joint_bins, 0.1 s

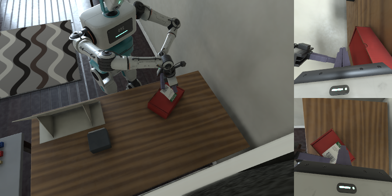R joints 104 7 -106 64 102 -64 2, 616 22 197, 28 21 -94, 79 -61 9, 0. L joints 57 48 -91 113 -41 -23 24, 529 8 154, 68 -72 -16, -23 -1 -97, 0. Torso joints 354. Base. Camera 867 -545 1042, -34 40 -85, 72 69 3

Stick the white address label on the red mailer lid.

126 128 127 128 126 130 129 0 125 128 130 127 125 129 129 0 128 128 128 128
